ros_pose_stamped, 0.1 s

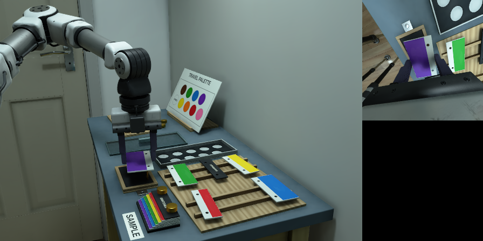R 569 26 61, 0 1 -100, 100 -10 0, 59. Base. Camera 460 -749 407, 26 91 -31, 96 -28 -2
pose: {position: {x: 0.5692, y: 0.0255, z: 0.0611}, orientation: {x: -0.740, y: -0.673, z: -0.003, w: 0.003}}
gripper: {position: 0.0590}
base: {forward: 0.0000, left: 0.0000, turn_left: 0.000}

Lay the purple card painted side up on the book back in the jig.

pose: {position: {x: 0.5612, y: 0.0334, z: 0.0565}, orientation: {x: -0.695, y: -0.719, z: -0.003, w: 0.002}}
gripper: {position: 0.0512}
